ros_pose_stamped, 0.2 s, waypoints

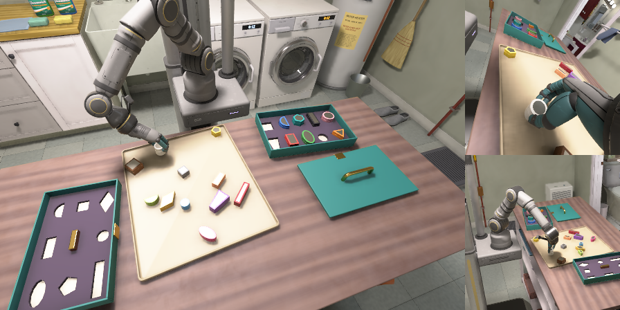R 337 -204 907, -19 16 -97, 65 76 0, 29, tips 13 18 104, 20 59 105, 5 59 105. Base. Camera 905 -142 1478, -61 21 -76, 31 95 2
pose: {position: {x: 0.3374, y: -0.2040, z: 0.9072}, orientation: {x: -0.345, y: -0.930, z: -0.042, w: 0.116}}
gripper: {position: 0.0286}
thumb: {thumb_x: 0.0130, thumb_y: 0.0179, thumb_z: 0.1044}
index: {index_x: 0.0204, index_y: 0.0588, index_z: 0.1054}
middle: {middle_x: 0.0050, middle_y: 0.0594, middle_z: 0.1050}
base: {forward: 0.0000, left: 0.0000, turn_left: 0.000}

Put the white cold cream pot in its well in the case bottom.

pose: {position: {x: 0.3474, y: -0.1412, z: 0.9210}, orientation: {x: -0.337, y: -0.933, z: -0.041, w: 0.117}}
gripper: {position: 0.0138}
thumb: {thumb_x: 0.0133, thumb_y: 0.0315, thumb_z: 0.1010}
index: {index_x: 0.0195, index_y: 0.0525, index_z: 0.1036}
middle: {middle_x: 0.0050, middle_y: 0.0528, middle_z: 0.1029}
base: {forward: -0.0001, left: 0.0000, turn_left: 0.000}
